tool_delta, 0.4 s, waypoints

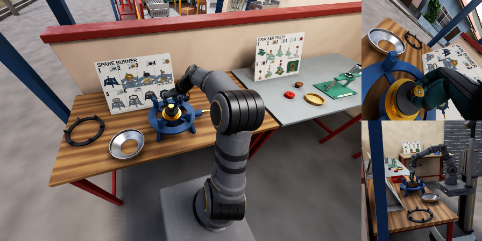R -49 496 509, 1 100 -1, -95 1 31, 22, tips 13 22 104, 18 57 105, 3 55 105. Base. Camera 1457, 0 77 64, 100 0 0

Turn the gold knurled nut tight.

R500500499499500597485t502528489i499484495m501493497 B500500500
